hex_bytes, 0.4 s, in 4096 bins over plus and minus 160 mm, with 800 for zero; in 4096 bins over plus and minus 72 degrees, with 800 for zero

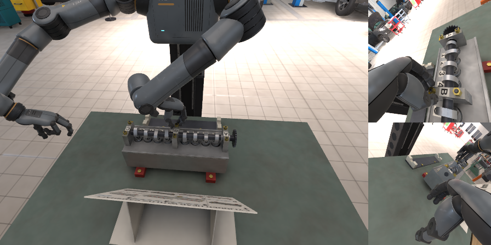R -504 519 488, 0 100 -1, 97 0 25, 72, tips 17 2 124, 28 91 125, 6 91 125, -13 40 67. L -41 510 526, 1 100 0, -88 1 -48, 17, tips 17 -30 124, 25 -64 124, 6 -63 125, -13 -40 66. Base. Camera 704, -1 69 72, 100 2 0

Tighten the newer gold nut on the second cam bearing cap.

8008008008008008004078008008008008008008008008008008008008037E68037FA8026AAFFF8017CB8007FC83880180084C801800800800800800800
